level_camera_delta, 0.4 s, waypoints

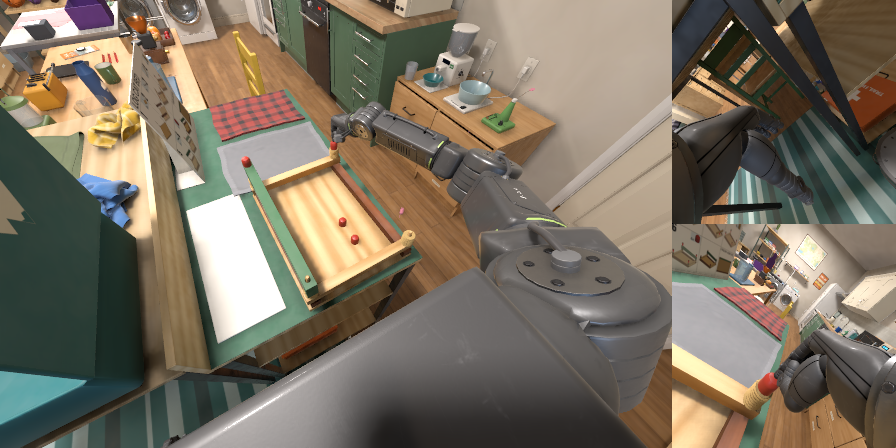R -4 481 659, -21 95 23, -42 -31 85, 0, tips 18 37 68, 14 41 104, 5 37 63, -8 34 56, -19 32 50. L -324 718 -140, 0 100 0, 47 0 -88, 81, tips 13 10 103, 18 -89 104, 3 -90 105, -11 -90 102, -24 -88 86. Base. Camera 1437, 0 83 56, 100 0 0

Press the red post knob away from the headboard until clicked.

R499499502483500484500t501501500i500496499m501500500r500500500l500500500 L500500501 B500500500
